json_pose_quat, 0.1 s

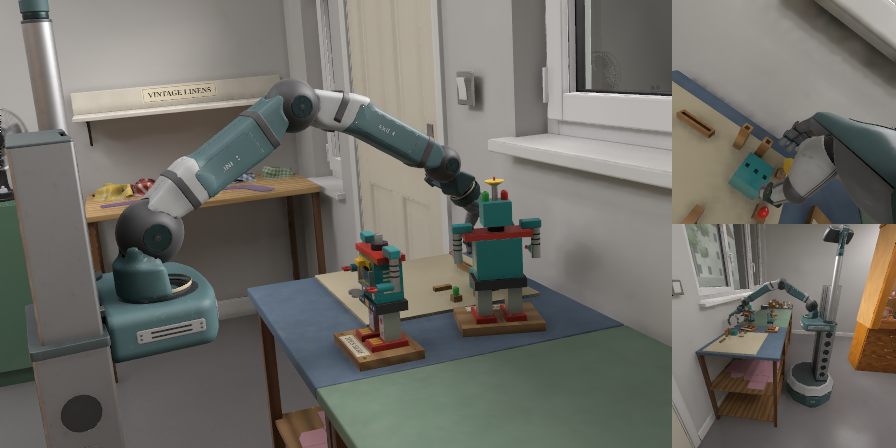R 786 76 111, 2 16 -99, 99 -14 0, 61, tips 15 9 124, 23 85 125, 6 85 126. Base. Camera -127 -1322 557, 36 91 -22, 92 -39 -8
{"arm": {"position": [0.786, 0.076, 0.111], "rotation": [0.053, -0.752, -0.655, -0.061], "gripper": 0.061, "thumb": [0.015, 0.009, 0.124], "index": [0.023, 0.085, 0.125], "middle": [0.006, 0.085, 0.126]}, "base": [0.000, 0.000, 0.000]}

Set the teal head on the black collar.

{"arm": {"position": [0.785, 0.076, 0.093], "rotation": [0.053, -0.753, -0.654, -0.062], "gripper": 0.062, "middle": [0.006, 0.086, 0.126]}}
